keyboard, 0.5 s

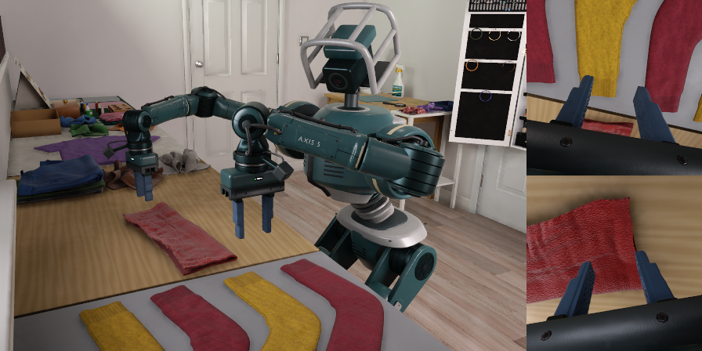R -332 463 1277, 4 100 -4, -60 6 80, 47. L -15 373 842, 2 100 -1, -89 1 -46, 46. Base. Camera 1337, 0 30 95, 100 -1 0

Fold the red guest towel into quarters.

R> a1 f10 w2 z3
